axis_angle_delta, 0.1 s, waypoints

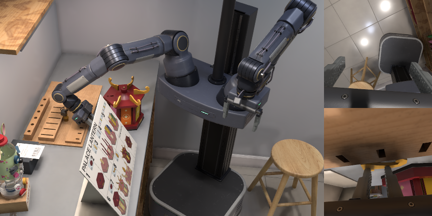R 444 -335 21, -29 65 -70, -91 -41 0, 22. L 344 284 310, 0 0 -100, 0 -100 0, 110. Base. Camera 1508 696 1292, -66 -43 -62, -58 82 5

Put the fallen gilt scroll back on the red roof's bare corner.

right position: 0.4 -0.7 0.0; rotation: -0.99 0.09 -0.11 0.3
left position: 0.0 0.0 0.0
base: 0.0 0.0 0.0
